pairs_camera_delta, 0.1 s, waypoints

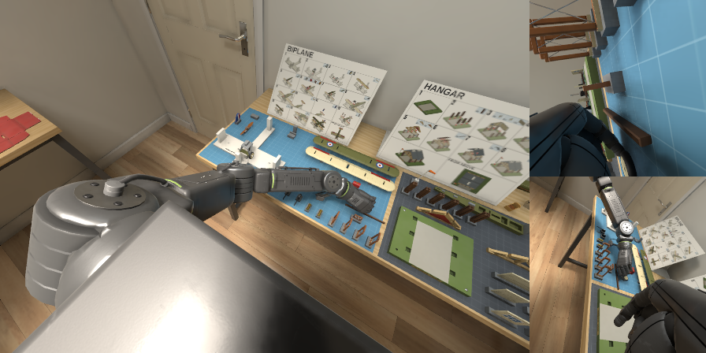R 510 299 265, 0 56 83, -46 -74 50, 28, tips 12 12 105, 13 67 105, 5 37 62, -9 34 55, -18 33 50. L 360 91 684, 70 0 72, -51 -71 49, 16, tips 13 -19 104, 13 -58 105, 5 -37 60, -8 -34 54, -18 -33 49. Base. Head 32 56. Camera 1431, 0 -55 -83

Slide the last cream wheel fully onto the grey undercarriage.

R: rotation rx=+0.2 ry=-0.4 rz=+0.1 grip=+1 thumb thumb_x=+0 thumb_y=+0 thumb_z=+0 index index_x=+0 index_y=+0 index_z=+0 middle middle_x=+0 middle_y=+0 middle_z=+0 ring ring_x=+0 ring_y=+0 ring_z=+0 little little_x=+0 little_y=+0 little_z=+0 | L: position x=+0 y=+0 z=+0 grip=-15 thumb thumb_x=+1 thumb_y=-15 thumb_z=-3 index index_x=+1 index_y=+14 index_z=-4 middle middle_x=+0 middle_y=+0 middle_z=-2 ring ring_x=+0 ring_y=+0 ring_z=-1 little little_x=+1 little_y=+0 little_z=-1 | base forward=+0 left=-1 turn_left=+0.0
